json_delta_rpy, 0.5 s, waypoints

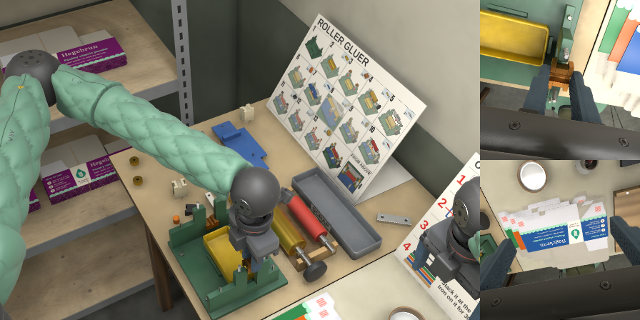R 752 2 303, 0 0 -100, 0 -100 0, 110. L 575 297 131, 0 0 -100, 0 -100 0, 24. Base. Camera 226 -247 1103, 35 59 -73, 87 -49 1

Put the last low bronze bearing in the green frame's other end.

{"right": {"position": {"x": 0.0, "y": -0.1, "z": 0.1}}, "left": {"position": {"x": 0.0, "y": 0.2, "z": -46.6}, "grip": 0.00}}
